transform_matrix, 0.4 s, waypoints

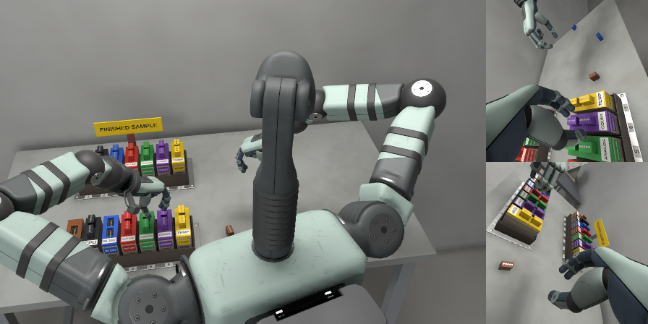R 467 -151 1042, 0 1 -100, 69 72 1, 29, tips 12 19 104, 20 60 105, 5 60 105, -9 34 55. L 444 116 1021, 0 0 -100, -39 92 0, 29, tips 12 -18 105, 19 -60 105, 5 -60 105, -9 -34 55. Base. Camera -406 248 1873, 70 -30 -64, -40 -92 0
right matrix: -0.721 0.693 0.001 0.467 0.693 0.720 0.011 -0.151 0.007 0.008 -1.000 1.042; gripper: 0.029; thumb: 0.012 0.019 0.104; index: 0.020 0.060 0.105; middle: 0.005 0.060 0.105; ring: -0.009 0.034 0.055
left matrix: -0.923 -0.385 0.001 0.444 -0.385 0.923 0.001 0.116 -0.001 0.001 -1.000 1.021; gripper: 0.029; thumb: 0.012 -0.018 0.105; index: 0.019 -0.060 0.105; middle: 0.005 -0.060 0.105; ring: -0.009 -0.034 0.055
base: 0.000 0.000 0.000

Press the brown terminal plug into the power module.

right matrix: -0.578 0.816 -0.003 0.457 0.816 0.578 0.006 -0.299 0.006 0.001 -1.000 1.060; thumb: 0.012 0.018 0.104
left matrix: -0.999 -0.052 0.006 0.439 -0.052 0.999 0.003 -0.024 -0.007 0.003 -1.000 0.970; thumb: 0.012 -0.018 0.104; index: 0.020 -0.060 0.105; middle: 0.005 -0.060 0.106; ring: -0.009 -0.034 0.056
